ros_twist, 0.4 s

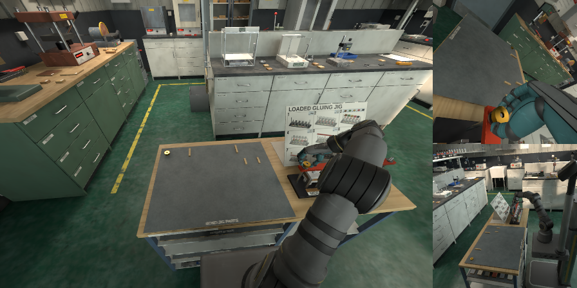R 409 -257 144, -1 0 -100, 53 85 0, 21, tips 11 21 104, 18 56 105, 3 54 105. Base. Camera 23 149 633, 74 -8 -67, -10 -99 0

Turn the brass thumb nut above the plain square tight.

twist: {linear: {x: 0.000, y: 0.000, z: 0.000}, angular: {x: 0.00, y: 0.00, z: -2.08}}
gripper: {position: 0.005}
thumb: {thumb_x: 0.006, thumb_y: 0.018, thumb_z: -0.008}
index: {index_x: -0.001, index_y: -0.011, index_z: -0.004}
middle: {middle_x: 0.001, middle_y: -0.007, middle_z: -0.004}
cmd_vel: {linear: {x: 0.000, y: 0.000}, angular: {z: 0.000}}
